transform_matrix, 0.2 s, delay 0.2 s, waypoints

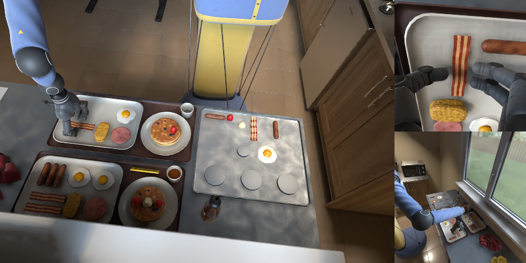R 566 -663 22, -2 0 -100, -100 9 2, 38, tips 0 -32 159, 15 29 160, -15 29 160. Base. Camera 1116 -227 938, -51 6 -86, -1 100 7
matrix: -0.092 -0.996 -0.016 0.566 -0.996 0.092 0.003 -0.663 -0.002 0.016 -1.000 0.022; gripper: 0.038; thumb: 0.000 -0.032 0.159; index: 0.015 0.029 0.160; middle: -0.015 0.029 0.160
base: 0.000 0.000 0.000

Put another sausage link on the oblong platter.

matrix: -0.092 -0.996 -0.017 0.566 -0.996 0.092 0.003 -0.663 -0.001 0.017 -1.000 0.031; gripper: 0.036; thumb: 0.000 -0.030 0.159; middle: -0.015 0.030 0.159
